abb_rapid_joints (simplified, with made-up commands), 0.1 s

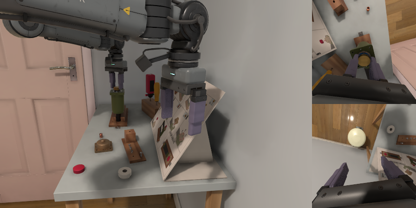R joints -31 2 -3 120 6 -89 -2, 253 -240 239, 0 0 -100, 0 100 0, 94. L joints -16 -5 16 103 9 -86 13, 312 339 195, 0 0 -100, -63 78 0, 33. Torso joints 730. Base. Camera -11 -576 414, 49 82 -31, 86 -51 2
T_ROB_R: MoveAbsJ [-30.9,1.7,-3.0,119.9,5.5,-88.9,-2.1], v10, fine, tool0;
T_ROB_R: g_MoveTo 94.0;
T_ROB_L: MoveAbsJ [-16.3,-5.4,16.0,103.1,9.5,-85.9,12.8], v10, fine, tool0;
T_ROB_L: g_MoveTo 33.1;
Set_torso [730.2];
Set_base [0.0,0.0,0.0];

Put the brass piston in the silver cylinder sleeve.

T_ROB_L: MoveAbsJ [-16.1,-5.5,16.2,102.3,9.4,-85.3,12.7], v40, fine, tool0;
T_ROB_L: g_MoveTo 23.3;
Set_base [-0.1,0.0,0.0];
